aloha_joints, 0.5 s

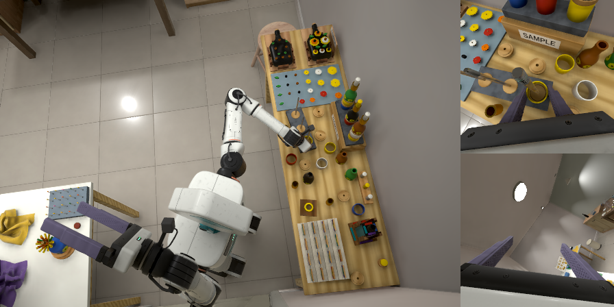R joints 156 -3 -14 31 9 69 -120, -106 -148 1023, -97 8 24, -20 36 -91, 128. L joints 99 113 -116 128 -131 73 81, 295 563 53, 24 38 -89, 84 -54 0, 53. Torso joints 311. Base. Camera 313 -110 1694, -21 28 -94, 93 35 -10
[1.729, 1.975, -2.032, 2.237, -2.294, 1.266, 1.420, 0.42, 2.719, -0.059, -0.246, 0.548, 0.160, 1.203, -2.100, 1.00, 0.311, 0.000, 0.000, 0.000]

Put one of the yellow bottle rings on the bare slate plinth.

[1.728, 1.979, -2.033, 2.238, -2.289, 1.261, 1.418, 0.53, 2.720, -0.059, -0.246, 0.545, 0.160, 1.204, -2.100, 1.00, 0.311, 0.000, 0.000, 0.000]
